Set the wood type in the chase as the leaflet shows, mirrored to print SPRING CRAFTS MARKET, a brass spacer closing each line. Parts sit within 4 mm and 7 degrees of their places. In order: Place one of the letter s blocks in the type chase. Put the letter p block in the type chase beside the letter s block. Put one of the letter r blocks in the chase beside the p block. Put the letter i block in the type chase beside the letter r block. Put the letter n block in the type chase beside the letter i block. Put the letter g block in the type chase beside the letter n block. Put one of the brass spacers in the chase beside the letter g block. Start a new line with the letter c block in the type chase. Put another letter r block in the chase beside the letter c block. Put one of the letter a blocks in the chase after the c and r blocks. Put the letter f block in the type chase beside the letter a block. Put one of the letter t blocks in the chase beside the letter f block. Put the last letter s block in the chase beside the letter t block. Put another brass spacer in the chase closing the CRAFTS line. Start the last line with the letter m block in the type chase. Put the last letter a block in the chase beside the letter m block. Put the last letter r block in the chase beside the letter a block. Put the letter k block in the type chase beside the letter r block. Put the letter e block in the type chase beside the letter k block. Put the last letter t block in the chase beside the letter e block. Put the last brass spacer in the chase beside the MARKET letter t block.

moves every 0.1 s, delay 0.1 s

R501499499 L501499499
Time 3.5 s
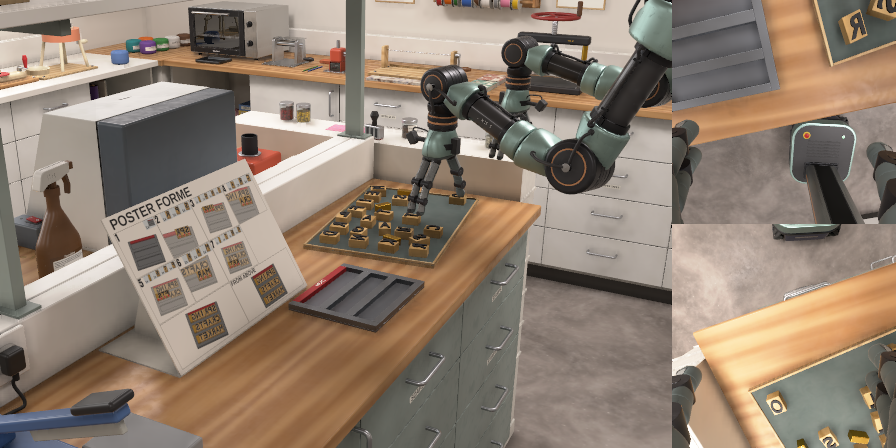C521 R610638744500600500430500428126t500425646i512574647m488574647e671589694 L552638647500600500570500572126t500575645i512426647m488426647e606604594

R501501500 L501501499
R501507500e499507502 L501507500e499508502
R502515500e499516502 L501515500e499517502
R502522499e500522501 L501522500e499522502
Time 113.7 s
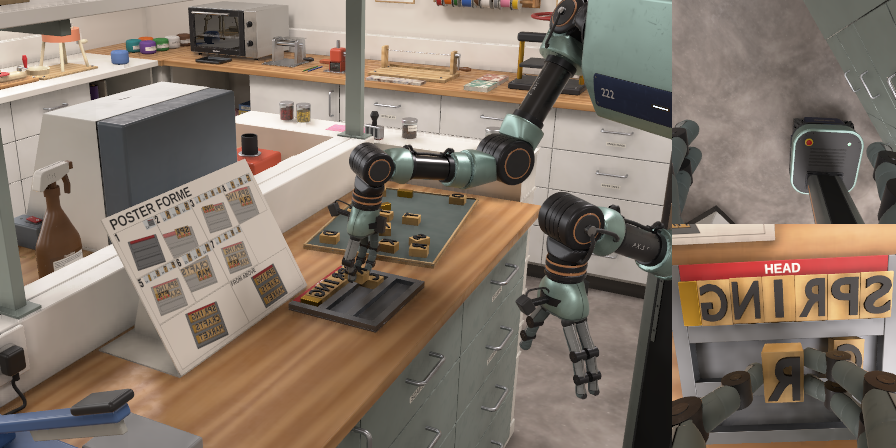C521 R510674636489599506548500587026t500478645i512521647m488520647e589623666 L583663526500600500459500591126t500575645i512426647m488426647e653629556

R502513501
R501514501
R502513501
R503508500
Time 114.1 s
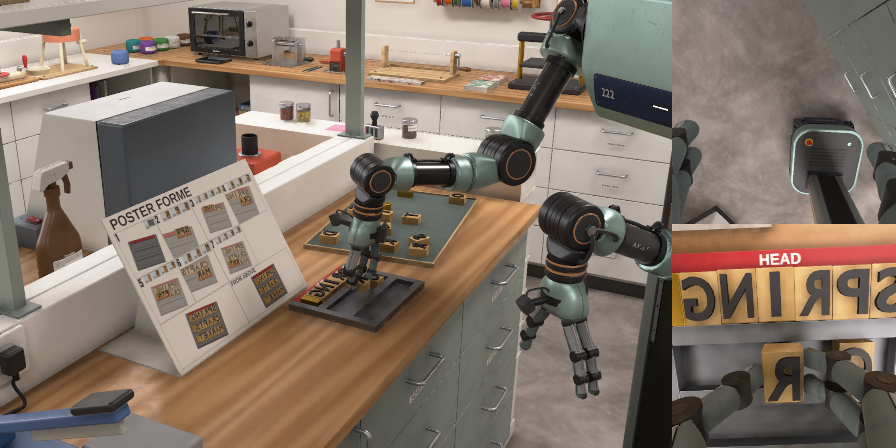C521 R511680636489599506548500588026t500478645i512521647m488520647e589623667 L583663526500600500459500591126t500575645i512426647m488426647e653629556

R503503499
R501502500497499496500
R500504502495500491500
R500504505495500492500
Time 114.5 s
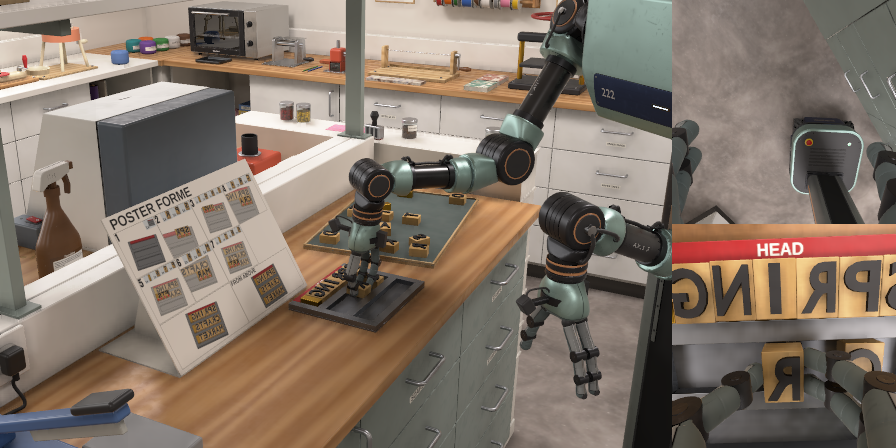C521 R511682636493600504548500588026t500478645i512521647m488520647e589623667 L583663526500600500459500591126t500575645i512426647m488426647e653629556

R502503507497500495500
R505501509
R507499510
R507499510
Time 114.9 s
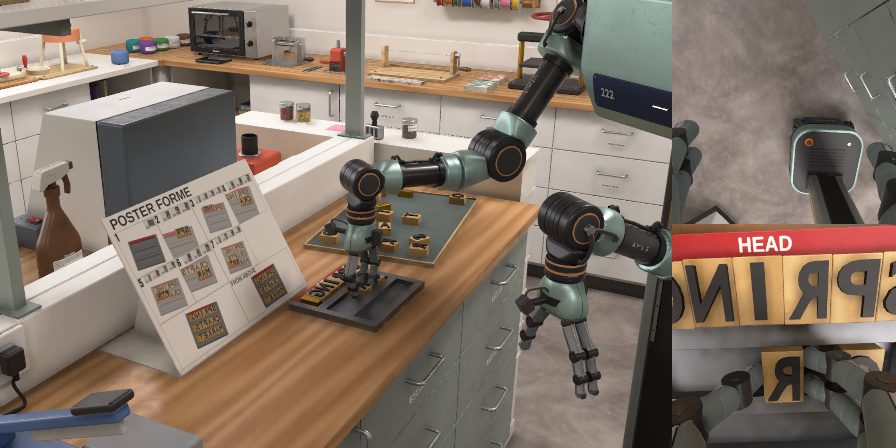C521 R512684638500600500548500588026t500478645i512521647m488520647e585622670 L583663526500600500459500591126t500575645i512426647m488426647e653629556

R505499508
hold
hold
hold
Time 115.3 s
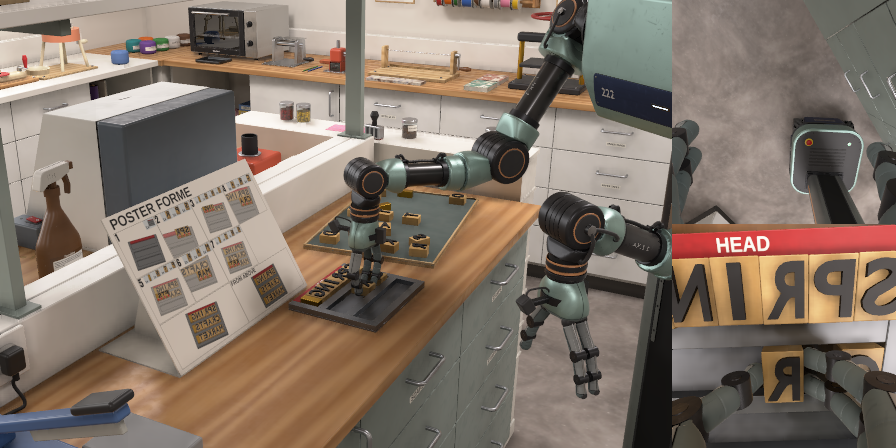C521 R514683641500600500548500588026t500478645i512521647m488520647e587624673 L583663526500600500459500591126t500575645i512426647m488426647e653629556

R501499501
Rt500507498i500494498m500494499
Rt500502499i500498499m500498499
R501498500t500499500i500501500m500501500
Rt500498500i500502500m500502500
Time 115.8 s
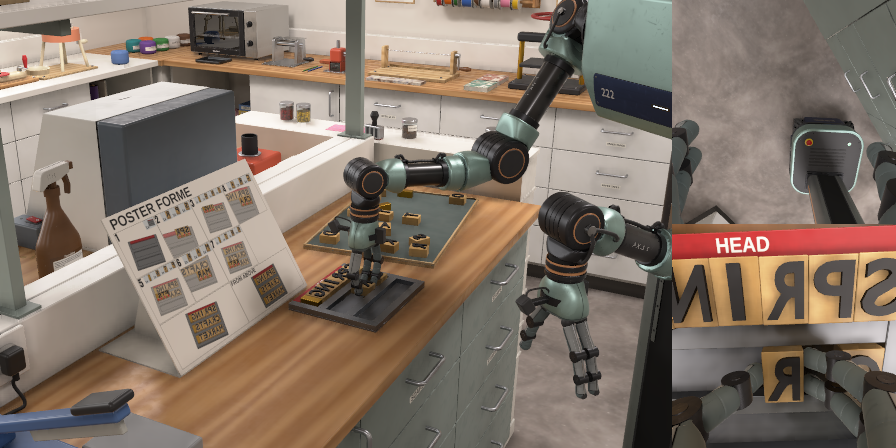C521 R514683641500600500548500588026t500478645i512521646m488521647e587624673 L583663526500600500459500591126t500575645i512426647m488426647e653629556

R501497500t500497500i500503500m500503500
R501496501
R501493501i500502500m500503500
R501485501m500502500
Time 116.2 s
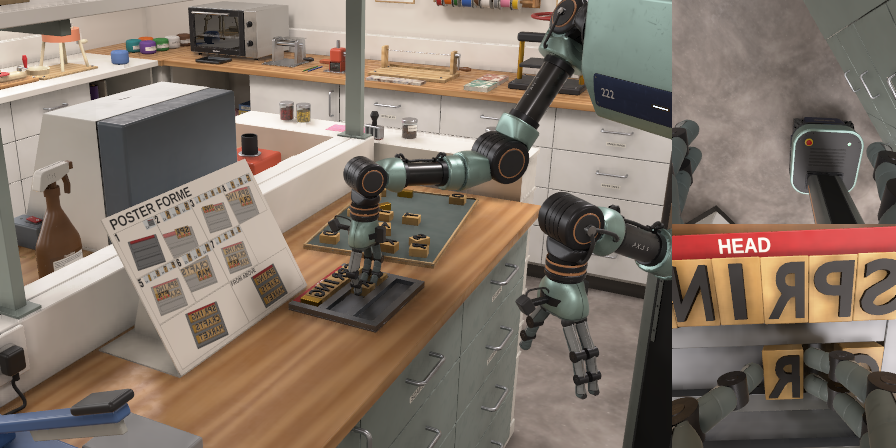C521 R514683641500600500548500588032t500475645i512524647m488523647e587624673 L583663526500600500459500591126t500575645i512426647m488426647e653629556

R501478501500499500500
R502478506500496500500
R503483513500492500500
R505490524500484500500
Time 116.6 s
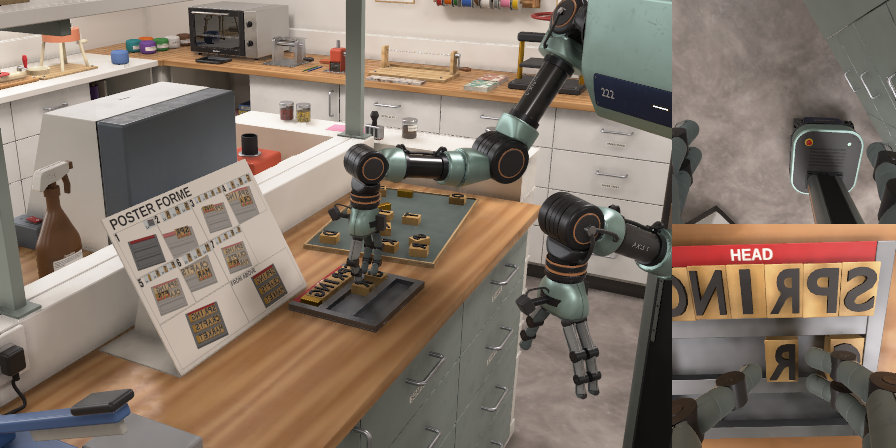C521 R514675642499600500546500589034t500474645i512524647m488525647e587624673 L583663526500600500459500591126t500575645i512426647m488426647e653629556

R507496533500477500500
R510500544500470500500
R511499554500463500500
R511499558500460500500
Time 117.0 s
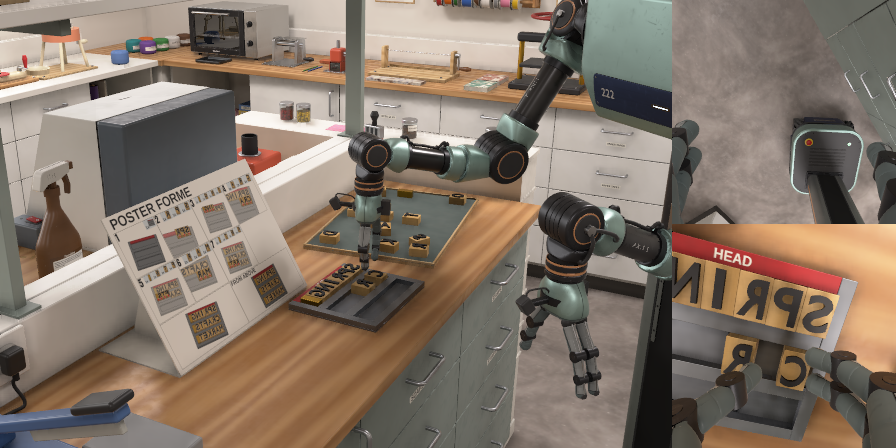C521 R516673652499600500522500598034t500474645i512525647m488525647e590627685 L583663526500600500459500591126t500575645i512426647m488426647e653629556

R511499560500459499500
R512500559500459499500
R512500559500458500500
R512499559500458500500
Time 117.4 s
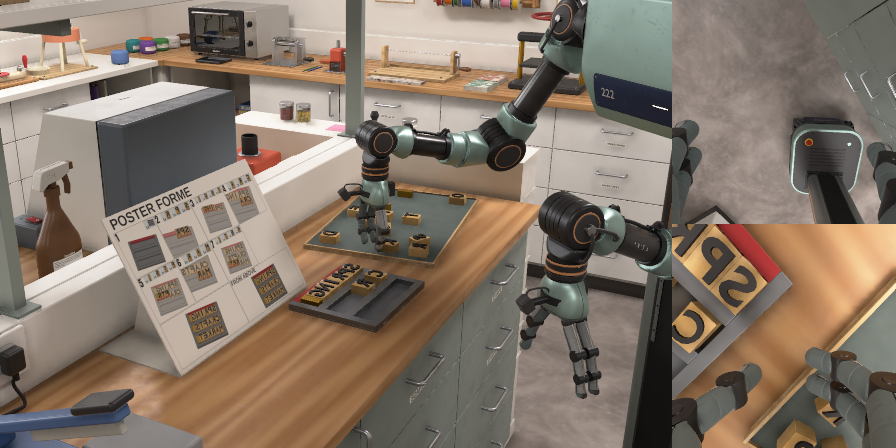C521 R521673680500600500458500591034t500474645i512525647m488525647e595625710 L583663526500600500459500591126t500575645i512426647m488426647e652629556

R512499558500459500500
R512499557500459500500
R511499556500461500500
R510498549500466500500
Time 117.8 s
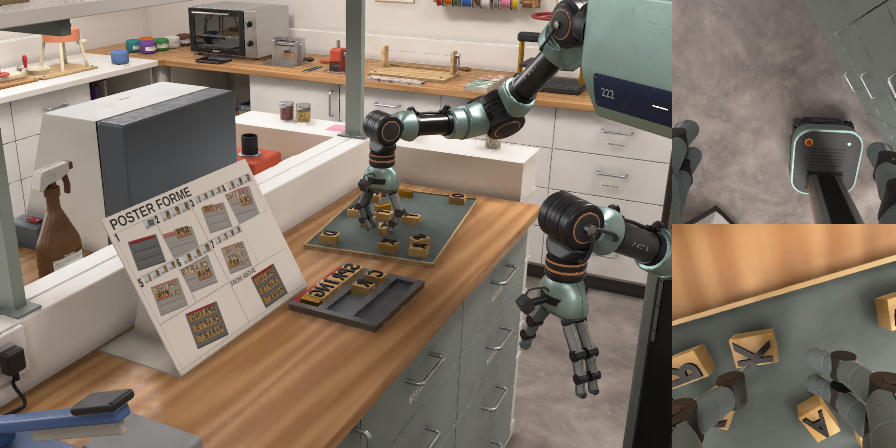C521 R526674705499600500413500550034t500474645i512525647m488525647e599613737 L583663526500600500459500591126t500575645i512426647m488426647e652629556

R508498538500473500500
R506499527500480500500
R504499517500487500500
R503499508
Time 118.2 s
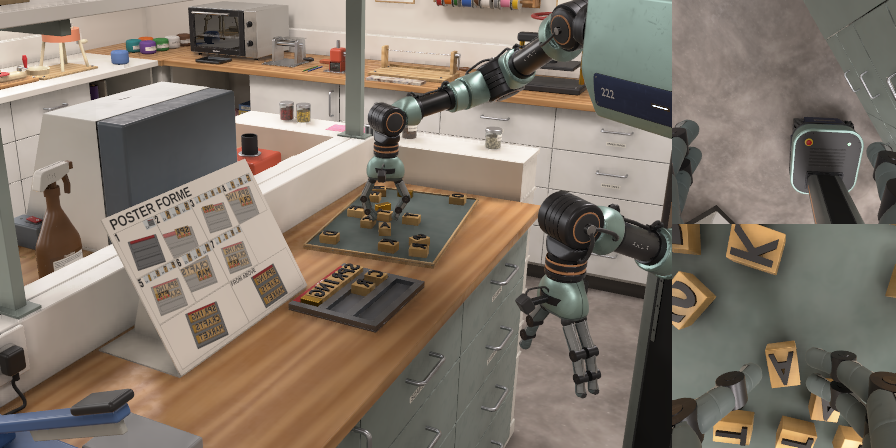C521 R529673722500600500401500511034t500474645i512525647m488525647e601596752 L583663526500600500459500591126t500575645i512426647m488426647e652629556

hold
R502498500500500500500
hold
hold
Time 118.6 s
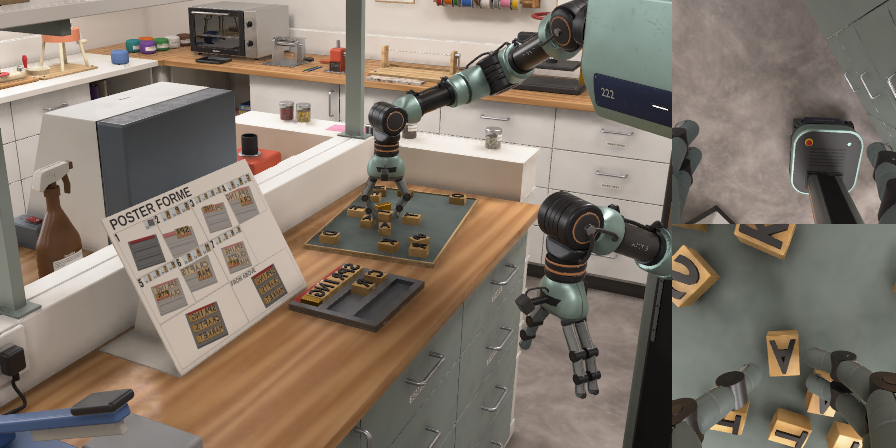C521 R530674724500600500400500506034t500474645i512525647m488525647e601593754 L583663526500600500459500591126t500575645i512426647m488426647e652629556

R501499499
hold
R501502499t500499500i500502500m500501500
R502507499501500500500
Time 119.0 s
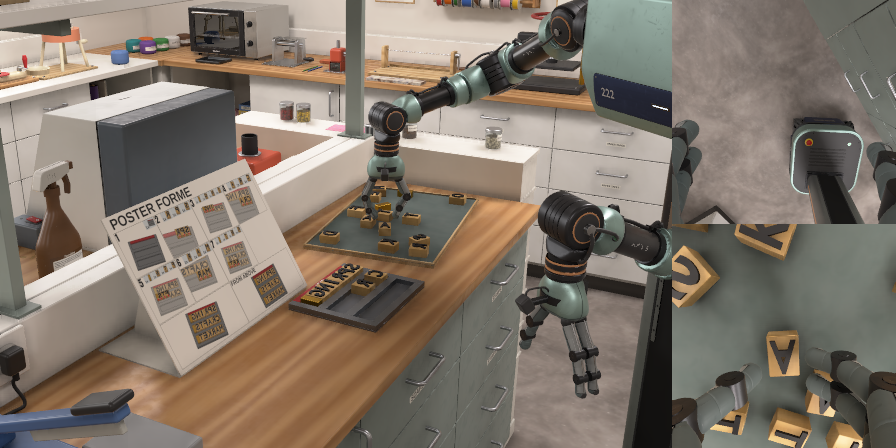C521 R530674724500600499400500505034t500474645i512525647m488525647e601594754 L583663526500600500459500591126t500575645i512426647m488426647e652629556

R502512498
R502515499t500499500m500501500
R501515499500499500500
R502513499
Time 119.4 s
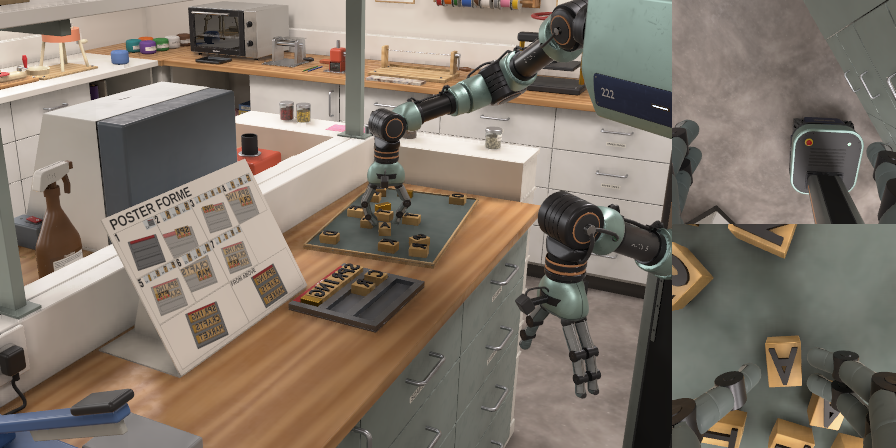C521 R530678723500600500400500505036t500473645i512526647m488526647e602599750 L583663526500600500459500591126t500575645i512426647m488426647e652629556

R502508500
hold
hold
R501498499
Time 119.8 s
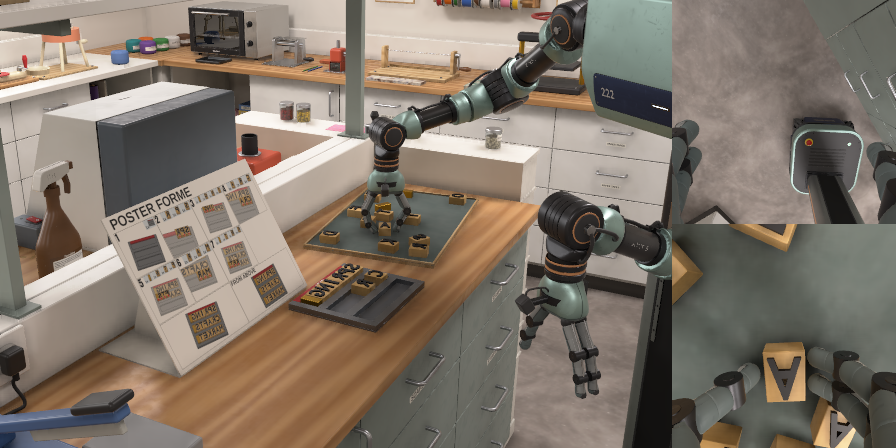C521 R530683724500600500400500505037t500472645i512526647m488526647e603603748 L583663526500600500459500591126t500575645i512426647m488426647e652629556

hold
R501499499t500505500i500495500m500494500
hold
R501500500t500505500i500495500
Rt500505500i500495500m500494500
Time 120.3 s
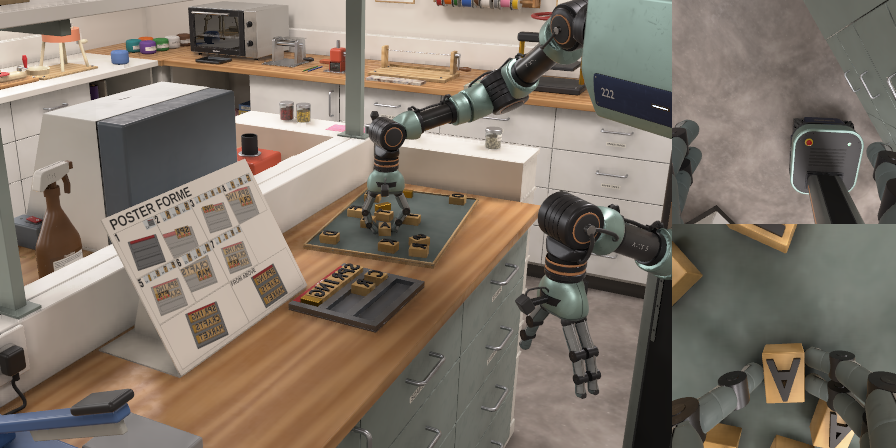C521 R530683723500600500400500505029t500476645i512523647m488522647e603603748 L583663526500600500459500591126t500575645i512426647m488426647e652629556

Rt500501500i500495500m500499500
Rt500502499i500498499m500498499
R502498500t500506498i500496498m500495498
R502496500t500510497i500494498m500492498
R501491500t500511497i500493498m500492498
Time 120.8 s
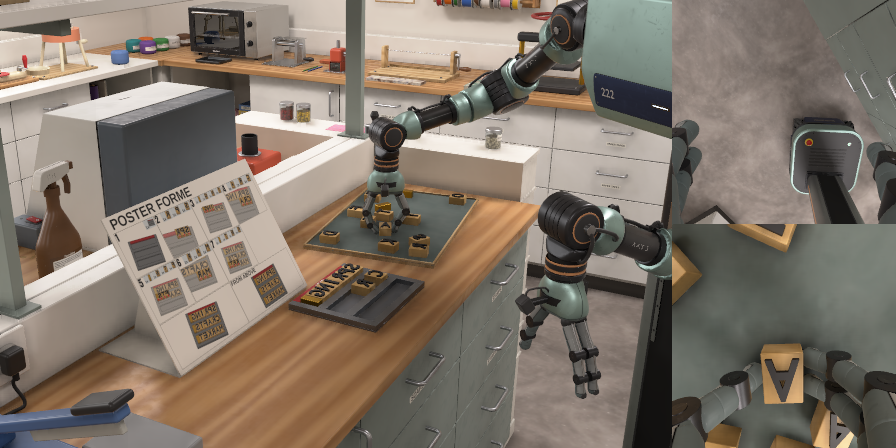C521 R530683723500600500400500505027t500477645i512521646m488521647e603603748 L583663526500600500459500591126t500575645i512426647m488426647e652629556

R501486500
R501483500
R501482499
R501484497
